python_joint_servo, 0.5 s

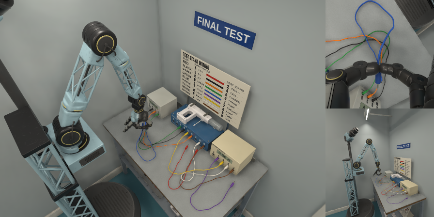R joints 12 28 9 140 -15 12 -124, 477 -25 176, 2 2 -100, -70 71 0, 0, tips 0 -12 158, 30 115 166, 0 8 161, -30 118 163. Torso joints 630. Camera -34 -911 1326, 45 56 -69, 76 -65 -4
arm.servo_j([0.211, 0.487, 0.155, 2.437, -0.262, 0.214, -2.166])
arm.gripper.move(0.000)
arm.move_thumb(0.000, -0.012, 0.158)
arm.move_index(0.030, 0.115, 0.166)
arm.move_middle(0.000, 0.008, 0.161)
arm.move_ring(-0.030, 0.118, 0.163)
torso.move(0.630)

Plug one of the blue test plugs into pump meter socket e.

arm.servo_j([0.540, 0.425, 0.208, 2.332, -0.188, 0.389, -2.291])
arm.move_thumb(0.000, -0.004, 0.153)
arm.move_index(0.030, 0.114, 0.166)
arm.move_middle(0.000, -0.005, 0.153)
arm.move_ring(-0.030, 0.117, 0.164)
